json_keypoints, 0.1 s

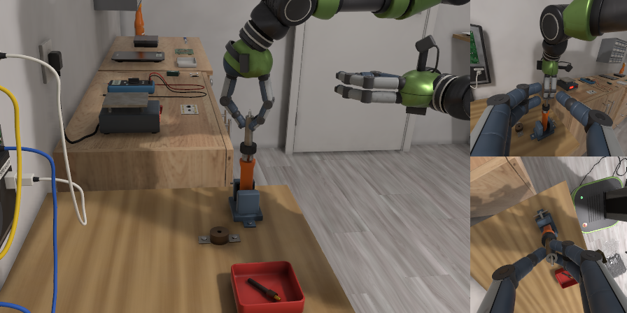R 520 -70 200, -4 3 -100, -98 17 5, 4, tips 0 -11 145, 12 10 146, -12 11 147. L 356 -5 301, 93 -37 -2, -37 -93 -1, 22, tips 0 20 146, 12 -19 147, -12 -19 146. Camera 544 773 491, 0 -92 -40, -100 -1 4
{"right": {"points": [525.6, -73.5, 319.9, 532.4, -72.3, 199.5, 508.4, -68.2, 200.6], "thumb": [0.0, -11.1, 145.2], "index": [11.5, 10.0, 146.4], "middle": [-11.5, 10.7, 147.0]}, "left": {"points": [244.6, 39.1, 303.2, 348.6, -24.1, 300.6, 363.9, 14.7, 301.1], "thumb": [0.0, 20.0, 145.6], "index": [11.5, -18.9, 146.5], "middle": [-11.5, -18.7, 146.3]}}

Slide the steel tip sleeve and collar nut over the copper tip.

{"right": {"points": [526.1, -73.0, 314.2, 530.9, -71.4, 193.9, 511.2, -68.0, 194.8], "thumb": [0.0, -2.6, 141.9], "index": [11.5, 3.7, 144.1], "middle": [-11.5, 0.8, 143.0]}, "left": {"points": [244.5, 39.3, 303.4, 348.5, -24.0, 300.8, 363.8, 14.9, 301.3], "thumb": [0.0, 19.9, 145.6], "index": [11.5, -19.0, 146.5]}}
